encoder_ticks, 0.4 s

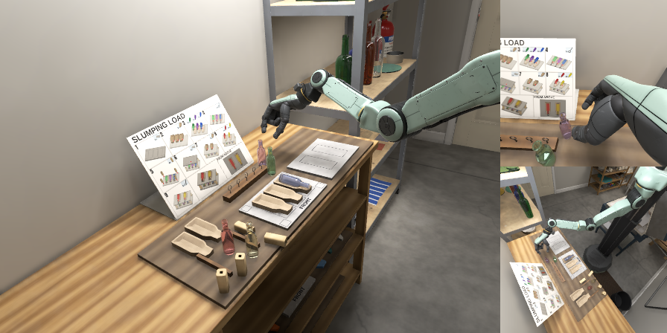R joints 32 45 58 37 -68 -3, 804 -280 136, 23 52 -82, 93 -37 2, 28, tips 19 24 149, 20 89 150, 8 52 90, -14 49 80. Torso joints 672. Base. Camera 219 786 697, 47 -73 -50, -86 -49 -10
2417,2556,2713,2464,1269,2019,28,19,24,149,20,89,150,8,52,90,-14,49,80,672,0,0,2048

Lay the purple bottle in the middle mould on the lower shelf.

2417,2551,2707,2468,1282,2016,27,20,24,149,20,89,150,8,53,89,-14,49,80,672,0,0,2048
